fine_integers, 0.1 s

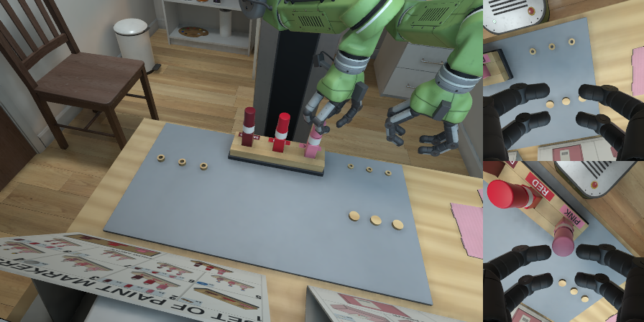R 395 98 903, 1 -1 -100, -68 73 -2, 25, tips 19 -20 130, 18 21 131, -18 20 131, -18 -21 131. L 424 271 915, 0 0 -100, 25 97 0, 30, tips 18 23 131, 18 -23 131, -18 -23 131, -18 23 131. Base. Camera 913 -11 1326, -65 -11 -76, -21 98 4
39498,9761,90332,-11539,29198,-246,2516,1860,-1990,13032,1842,2126,13065,-1842,2041,13063,-1842,-2058,13052,42433,27144,91541,-3931,-31128,12,2972,1828,2312,13066,1842,-2260,13067,-1842,-2264,13067,-1842,2265,13109,0,0,0

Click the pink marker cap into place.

39507,9769,90299,-11549,29214,-261,1806,1860,-1726,13004,1842,1626,13065,-1842,1541,13063,-1842,-1558,13052,42442,27139,91542,-3930,-31127,12,2993,1828,2335,13077,1842,-2236,13131,-1842,-2293,13110,-1842,2275,13103,1,-10,-2
